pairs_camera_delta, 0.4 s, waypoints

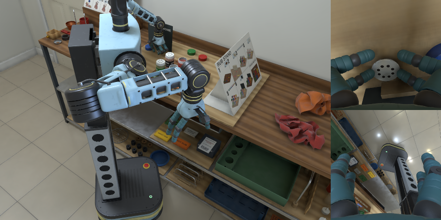R 78 63 902, -2 74 67, -88 30 -36, 112, tips 19 -66 131, 19 66 131, -19 66 131, -19 -66 131. L -48 -389 1843, -3 74 67, -68 -50 53, 30, tips 19 23 109, 19 -23 109, -19 -26 110, -19 26 110. Base. Camera 966, 2 -74 -67

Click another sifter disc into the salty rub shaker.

R: position x=+0 y=+0 z=+0 thumb thumb_x=+0 thumb_y=+0 thumb_z=+0 index index_x=+0 index_y=+0 index_z=+0 middle middle_x=+0 middle_y=+0 middle_z=+0 ring ring_x=+0 ring_y=+0 ring_z=+0 | L: position x=+1 y=-19 z=-18 grip=+1 thumb thumb_x=+0 thumb_y=+0 thumb_z=+0 index index_x=+0 index_y=+0 index_z=+0 middle middle_x=+0 middle_y=+6 middle_z=-3 ring ring_x=+0 ring_y=-6 ring_z=-4 | base forward=+0 left=+0 turn_left=+0.0
